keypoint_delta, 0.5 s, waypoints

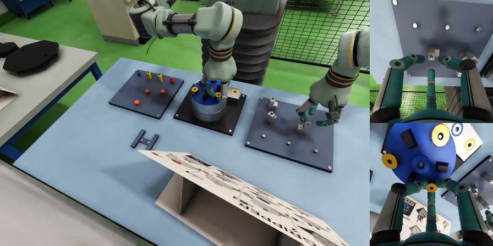R 66 471 469, 0 100 -1, 96 0 -29, 19, tips 0 -17 145, 16 9 145, -14 8 146. L 347 507 376, 0 100 0, -99 0 -15, 31, tips 0 24 146, 21 -12 146, -20 -12 146. Base. Camera 590, -8 79 60, 99 10 0

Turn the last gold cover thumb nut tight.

R500499500523500510475500493t500512494i483490490m516489490 L499499501496501498505501500t500500500i499500500m500500500 B500499500
